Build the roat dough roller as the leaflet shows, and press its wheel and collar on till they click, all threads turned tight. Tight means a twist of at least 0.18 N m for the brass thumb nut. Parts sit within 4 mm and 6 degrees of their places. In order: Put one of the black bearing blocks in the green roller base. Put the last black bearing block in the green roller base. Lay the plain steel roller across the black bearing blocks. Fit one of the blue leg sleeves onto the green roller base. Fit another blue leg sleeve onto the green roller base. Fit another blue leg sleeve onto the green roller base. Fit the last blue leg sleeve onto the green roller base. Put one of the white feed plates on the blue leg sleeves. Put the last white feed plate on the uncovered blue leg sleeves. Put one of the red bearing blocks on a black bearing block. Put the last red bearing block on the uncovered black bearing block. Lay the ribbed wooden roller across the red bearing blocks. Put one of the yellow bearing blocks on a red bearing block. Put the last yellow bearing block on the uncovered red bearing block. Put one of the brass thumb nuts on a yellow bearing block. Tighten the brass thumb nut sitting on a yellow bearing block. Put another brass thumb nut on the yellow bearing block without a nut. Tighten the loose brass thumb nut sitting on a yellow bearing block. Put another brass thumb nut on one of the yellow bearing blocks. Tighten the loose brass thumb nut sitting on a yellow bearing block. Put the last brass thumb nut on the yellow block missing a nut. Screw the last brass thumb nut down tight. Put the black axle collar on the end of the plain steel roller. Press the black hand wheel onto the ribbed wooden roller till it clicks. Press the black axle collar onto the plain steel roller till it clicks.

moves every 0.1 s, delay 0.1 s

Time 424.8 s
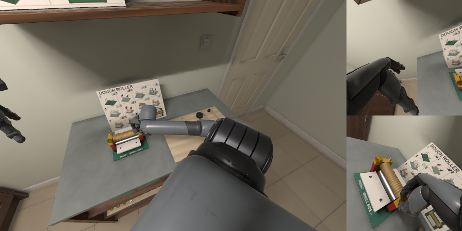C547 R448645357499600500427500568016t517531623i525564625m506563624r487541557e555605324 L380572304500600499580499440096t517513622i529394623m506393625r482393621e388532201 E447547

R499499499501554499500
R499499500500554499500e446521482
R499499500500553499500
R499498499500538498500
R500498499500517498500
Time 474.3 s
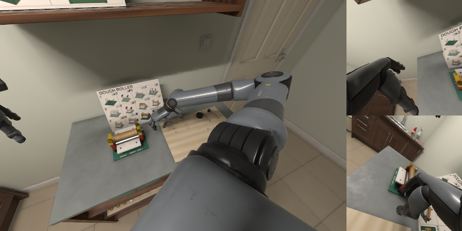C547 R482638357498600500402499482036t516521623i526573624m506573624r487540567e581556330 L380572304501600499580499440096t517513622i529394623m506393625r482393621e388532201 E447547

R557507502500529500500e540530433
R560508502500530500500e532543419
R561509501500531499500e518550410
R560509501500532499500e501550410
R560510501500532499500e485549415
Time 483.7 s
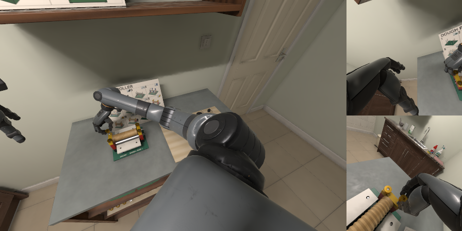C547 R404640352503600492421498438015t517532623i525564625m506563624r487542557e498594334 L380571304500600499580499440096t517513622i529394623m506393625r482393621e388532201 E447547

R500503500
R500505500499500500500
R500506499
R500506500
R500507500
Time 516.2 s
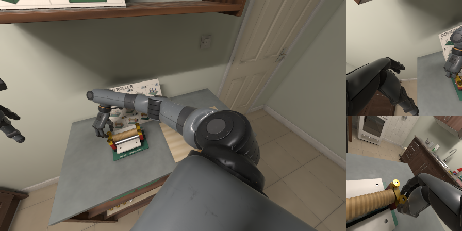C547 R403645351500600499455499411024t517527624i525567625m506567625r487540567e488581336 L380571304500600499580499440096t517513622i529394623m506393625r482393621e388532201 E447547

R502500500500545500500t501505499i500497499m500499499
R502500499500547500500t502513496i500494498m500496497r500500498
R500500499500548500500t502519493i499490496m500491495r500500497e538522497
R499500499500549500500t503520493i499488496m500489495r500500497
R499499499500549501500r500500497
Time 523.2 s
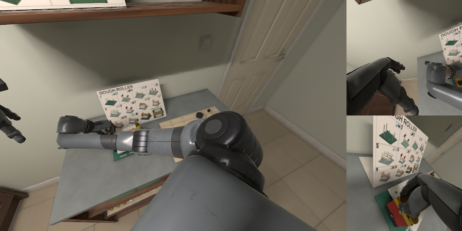C547 R404646352500600499565500576016t515530623i525563625m506562624r486543556e474596308 L380572304500600499580499440096t517513622i529394623m506393625r482393621e388532201 E447547

R498498500500500500500
R498498500
R498498500500498500500t503510497i499494498m500496498
R498498500500495500500t499500500i500499500m500500501
R498498500500482500500t499499500i500501500m500501500e517512511
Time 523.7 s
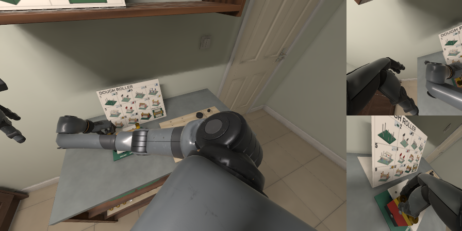C547 R404646351500600499565500576016t516530623i525564625m506561624r486543556e474596307 L380572304500600499580499440096t517513622i529394623m506393625r482393621e388532201 E447547

R498499500500462500500t500499500i500501500m500502500
R500500499499448500500t500498500i500502500m500501499
R502500499499444500500t500497500i500503500m500501499
R501500499500444500500t501496500i500504500m500505499r500499504e552511530
R501500499500445500500m500506500r500498506
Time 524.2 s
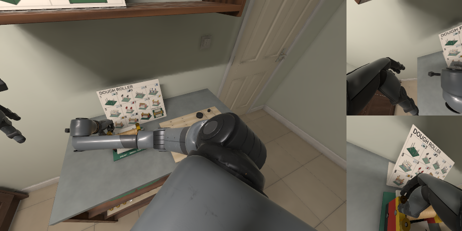C547 R403646352500600499500501600023t515527623i525567625m506565624r486543556e494607317 L380572304500600499580499440096t517513622i529394623m506393625r482393621e388532201 E447547

R501500499500445500500t501499500m500504500r500498507
R501499500499444501500r500499505e538487529
R501499501499444501500r500500504
R501499502499444501500
R501500502499446500500t500499501r500500502
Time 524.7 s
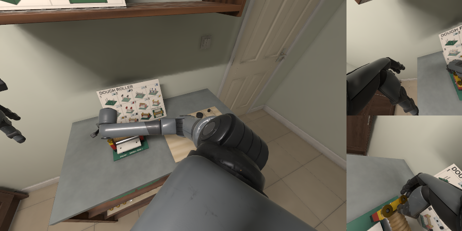C547 R404645352501600500413501549028t517525623i526569625m506570624r487540565e515602333 L380572304500600500580499440096t517513622i529394623m506393625r482393621e388532201 E447547

R500501503499450500500
R499500503499451500500
R499498502499451500500
R498497501498452501500
R498497500498455500500
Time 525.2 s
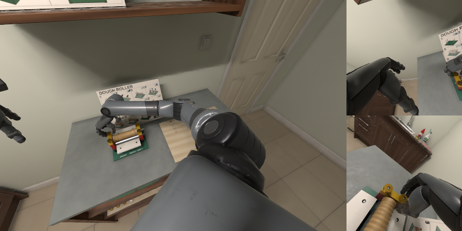C547 R404646352501600501410501456029t517524624i526569625m506570624r487540567e509588342 L380572304500600499580499440096t517513622i529394623m506393625r482393621e388532201 E447547

R498498499499458500500
R498499499499463500500
R499498499499478499500
R500498499500492499500
hold
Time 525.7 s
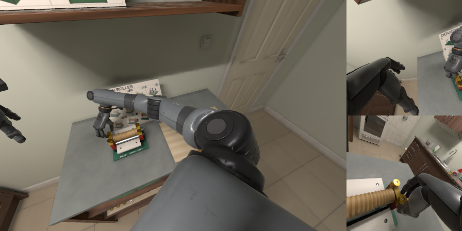C547 R403646352500600498459498409029t517524624i526569625m506570624r487540567e486579335 L380572304500600499580499440096t517513622i529394623m506393625r482393621e388532201 E447547

hold
hold
R500500500500501500500t500502500i500498500
R499500499500503500500t500506500i499494500m500495501
R500500500500508500500i499494500m500489501
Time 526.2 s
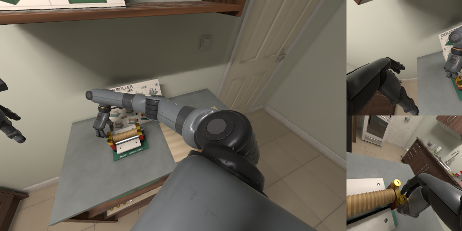C547 R403646352500600499460499408029t517524624i526569625m506570624r487540567e485579334 L380572304500600499580499440096t517513622i529394623m506393625r482393621e388532201 E447547

R501500500500523500500t500506499i499493499m500493500
R502500500500537500500t500501499i500498499m500494499
R502500500500545500500t501509497i500495498m500498498r500500499
R502500499500547500500t503517496i499491498m500494497r500500497e548519507
R501500498500548501500t503522493i499488496m500491495e540524498
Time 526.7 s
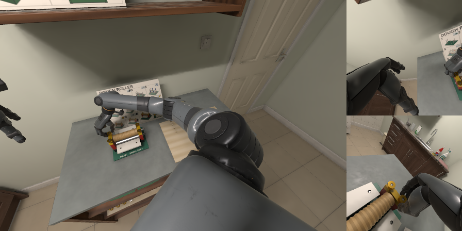C547 R403646352501600500421500439018t516529623i525565625m506563625r487540567e503587341 L380572304500600499580499440096t517513622i529394623m506393625r482393621e388532201 E447547

R500499498500549501500i499487496r500500497
R500499498500549500500t504519494m500490496r500500497
R499499498500552500500r500500497e506528479
R499499498501555501500m500491496r500500497
R499499498501556500500
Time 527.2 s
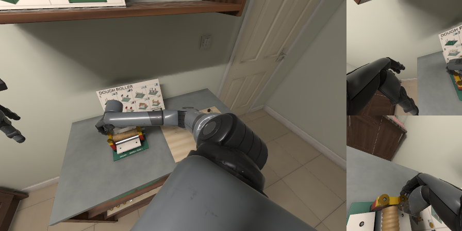C547 R404645352501600499404501527016t516531623i525564625m506562624r487540562e516599335 L380571304500600499580499440096t517513622i529394623m506393625r482393621e388532201 E447547

R498499498501556500500r500501497
R498499499501557500500e461510472
R498498499501557500500
R497499499501556499500m500492497r500501499
R497499500501556499500e445483475
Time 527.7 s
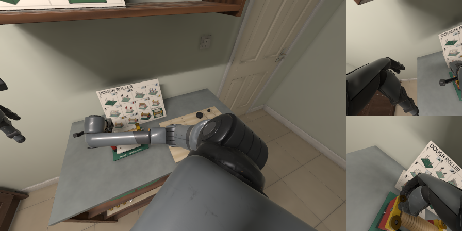C547 R404646352499600498477501597016t516530623i525564625m506562624r487541558e500608320 L380571304500600499580499440096t517513622i529394623m506393625r482393621e388532201 E447547

R497498501501557499500
R498498501500554499500t506521493r500501499
R499499500500535499500
R500499498501514499500i499492497m500489495
hold
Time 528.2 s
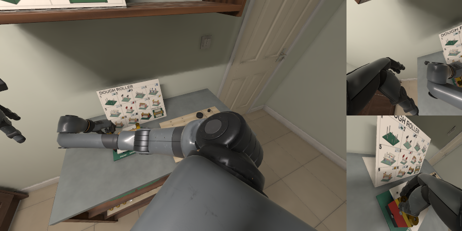C547 R404646352500600498563501578016t515531623i525561624m506564625r486543557e475596308 L380572304500600499580499440096t517513622i529394623m506393625r482393621e388532201 E447547

hold
R501499498500497499500t505516495i499493498m500490496
R501499498500491499500t502506499i500497500m500496499
R501499499500475500500t499500500i500501500m500501500
R501499499499458500500t499499500m500501500e542526523
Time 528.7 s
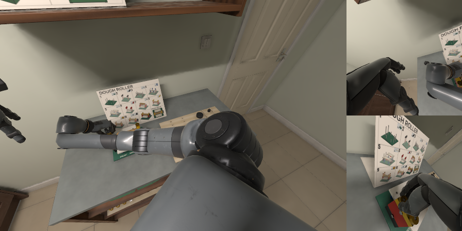C547 R403646351500600499560500580016t516531623i525562625m506565625r486543556e476597308 L380572304500600499580499440096t517513622i529394623m506393625r482393621e388532201 E447547

R502499499499450500500t499498500i500501500m500501500
R502500499500449500500t499498500i500502500m500502500
R502500500500449500500t500496500i500504500m500505500r500500501
R501500499500452500500i500505499m500503499r500499505e543502526
R501500499500470501500t502497500r500497507
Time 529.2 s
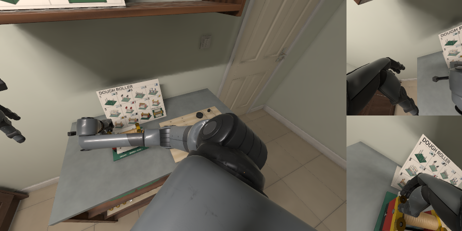C547 R403645352501600499477501597024t515527624i525566625m506568625r486543557e499607321 L380571304500600499580499440096t517513622i529394623m506393625r482393621e388532201 E447547

R501500500500489501500i500502500r500498507
Rr500499505
Rr500500503
Rt500504500i500498500m500498500r500500502
R500500500499503500500t500509500i499493500m500492500
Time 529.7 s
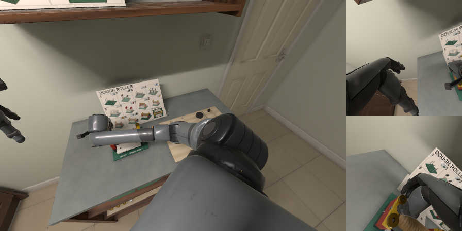C547 R404645352500600500452500588029t517524624i526570625m506569624r487540566e507607325 L380571304500600499580499440096t517513622i529394623m506393625r482393621e388532201 E447547

R500500500499509500500t500501500i500496500m500498500
R499500501500526500500t501506498i500497499m500497499r500500499
R499500500500542499500t501514496i500495499m500495498r500500497
R498500499500550499500t502522493i499492497m500491496
R498499500501552499500t503519494i499491497m500493497r500500497e450483475
